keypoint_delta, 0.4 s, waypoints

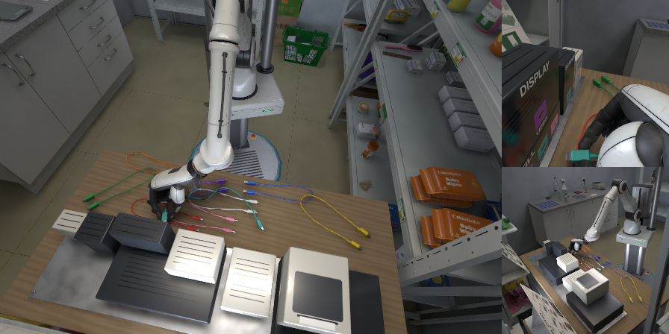R -234 765 329, -15 88 -45, -96 -2 27, 0, tips 14 57 175, 23 88 177, 9 64 89, -14 61 79, -32 60 72. Base. Camera 810, 5 82 57, 100 -5 0

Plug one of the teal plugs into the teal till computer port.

R501499499499500499499500499t504515495i502485495m500500500r500500500l500500500 B500500500
